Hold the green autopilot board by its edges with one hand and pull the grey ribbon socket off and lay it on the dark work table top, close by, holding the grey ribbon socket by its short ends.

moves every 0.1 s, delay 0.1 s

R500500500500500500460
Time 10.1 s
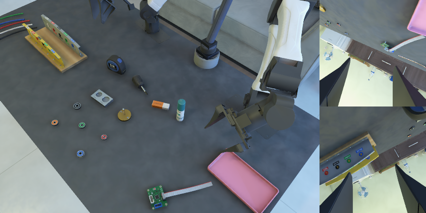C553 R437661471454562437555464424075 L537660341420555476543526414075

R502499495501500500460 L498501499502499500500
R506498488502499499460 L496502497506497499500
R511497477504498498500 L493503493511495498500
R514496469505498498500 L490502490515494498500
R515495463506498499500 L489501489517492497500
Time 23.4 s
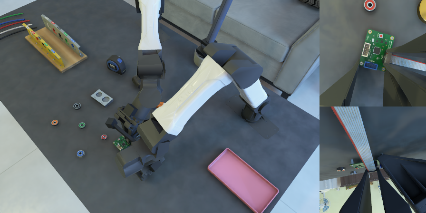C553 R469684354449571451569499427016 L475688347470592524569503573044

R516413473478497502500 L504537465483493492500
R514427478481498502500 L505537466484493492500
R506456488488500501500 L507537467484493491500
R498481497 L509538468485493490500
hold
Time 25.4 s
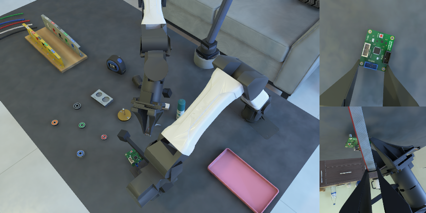C553 R485668348488575434597494475016 L488684330476593527579503561044

R502516499506482500500 L527503461501509499500
R501515498505484499500 L525506464502508500500
R501521497503488499500 L521509470502507500500
R501528497501493499500 L518510476502506500500
R501533499501497500500 L512510483501504500500
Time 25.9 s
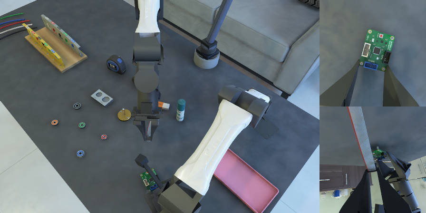C553 R486676348502580440600495496016 L498686315480593531586502552044

R500531499 L507508490501503500500
R498533502 L503507495
R499529502 L502506497
R499524501
R499520502
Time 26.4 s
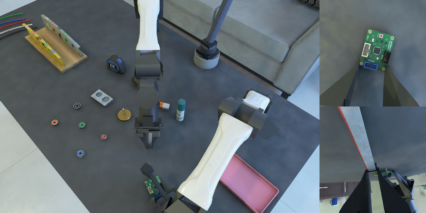C553 R486687348503580440600495498016 L500689311480593532587502549044

R498515501
R500514501
hold
R497511502
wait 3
R499511503502499500520 L501503499500500500519
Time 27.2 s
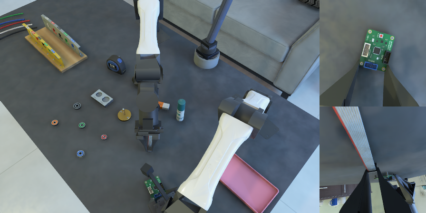C553 R486688347503579439600495498016 L500689311480593532587502549044

hold
hold
hold
R499504502 L502498500
R499493503 L502489499499500500500
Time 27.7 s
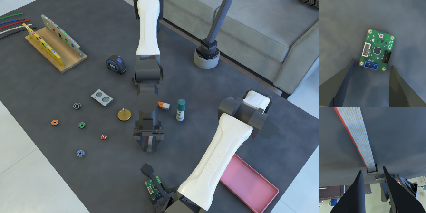C553 R486689347503579439600495498036 L500689311480593532587502549063

R499479507 L501478498495500503500
R500464512 L501468496489500507500
R500454516 L501463495485500510500
R500449518 L502463494483500511500
R501454517 L503466494484500510500
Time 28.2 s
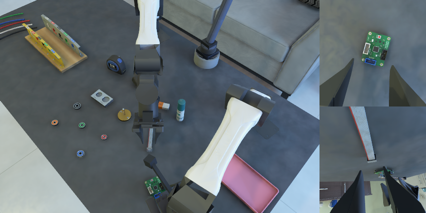C553 R486680352503581442600495498036 L501679311474594522587513548063

R500466517 L505470495485500509500
R503480513 L505475495487500508500
L505481495490500507500
L503487496493500504500
hold
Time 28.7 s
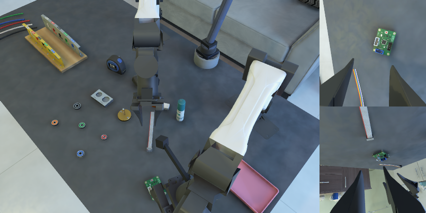C553 R486666357503580440600495498036 L502666308460592501583535543063

L501496499498500501500
hold
hold
hold
hold
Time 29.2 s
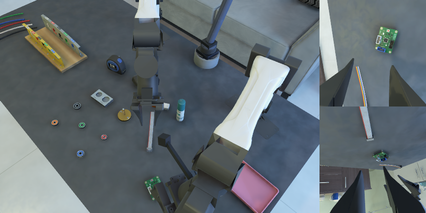C553 R486666357503580440600495498036 L502665308459591499583538542063

hold
L501497499
hold
hold
hold
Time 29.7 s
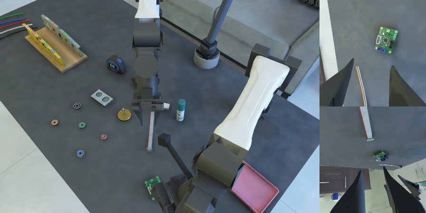C553 R486666357503580440600495498036 L502665308459591499583537542063

done
